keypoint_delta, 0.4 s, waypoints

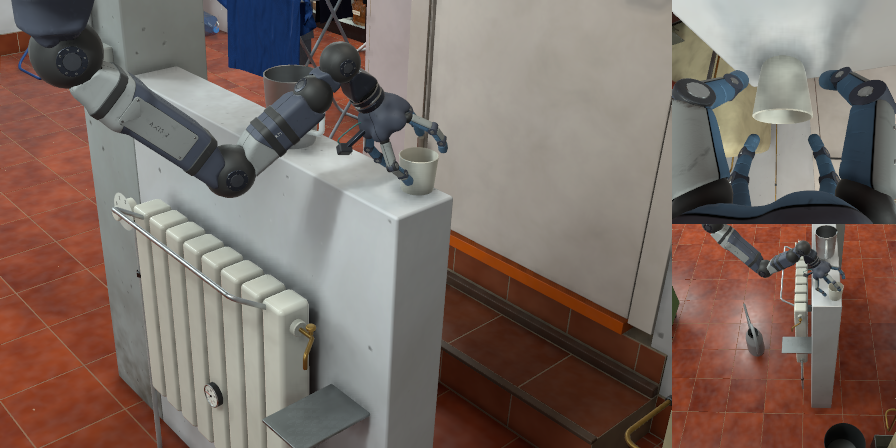R 154 662 1534, 56 79 25, 22 -44 87, 106, tips 0 -61 147, 61 0 147, 0 61 147, -61 0 147. Base. Camera 1886, 1 47 88, 100 -1 0

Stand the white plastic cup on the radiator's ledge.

R511529504500500500500499500t500499500i500500500m500500500r500500500 B500500500
